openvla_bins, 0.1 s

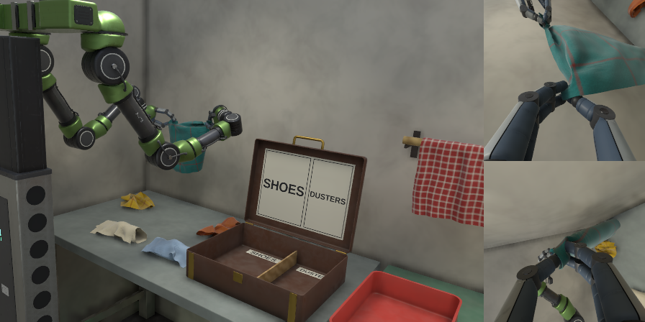R -150 -178 1942, -46 19 87, 15 98 -13, 0, tips 0 -2 145, 12 6 148, -12 5 147. L -343 -202 2076, 96 25 10, -27 91 32, 0, tips 0 5 145, 12 -4 148, -12 -3 147. Base. Camera 1532, 5 -97 -23

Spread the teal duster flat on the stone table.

129 130 128 132 125 130 0 128 128 128 128 128 128 128 128 128 129 127 128 132 131 131 0 128 128 128 128 128 128 128 128 128 128 128 128
